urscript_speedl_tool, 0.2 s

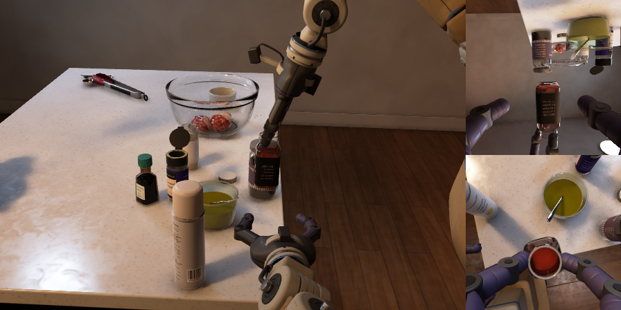R 68 351 819, -31 94 11, 30 -1 95, 25, tips 0 -20 145, 0 22 146. L 75 452 706, -2 15 99, -100 0 -2, 68, tips 0 43 146, 0 -42 146. Camera 581, 1 43 90, 100 -1 0

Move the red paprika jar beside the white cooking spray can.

speedl(in_tool([-0.111, -0.191, 0.066, 0.00, 0.02, -0.04]), a=5) # right
rq_move(234) # right
set_thumb([0.000, 0.000, 0.000]) # right
set_index([0.000, 0.000, 0.000]) # right
speedl(in_tool([0.000, 0.000, 0.000, 0.00, 0.00, 0.00]), a=5) # left
rq_move(116) # left
set_thumb([0.000, 0.000, 0.000]) # left
set_index([0.000, 0.000, 0.000]) # left
